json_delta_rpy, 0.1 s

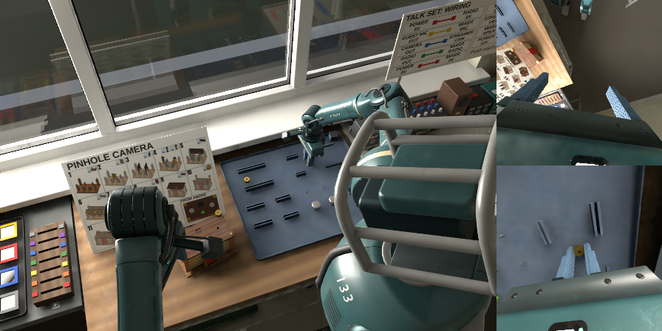R 279 -633 17, 0 0 -100, 58 -82 0, 18. L 390 146 566, 0 0 -100, 0 100 0, 110. Base. Camera 171 393 1226, 19 -60 -77, -96 -28 -2

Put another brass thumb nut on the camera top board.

{"right": {"position": {"x": 1.3, "y": 2.7, "z": 7.9}, "rotation": {"roll": 0.0, "pitch": 0.0, "yaw": 1.5}, "grip": 0.00}}
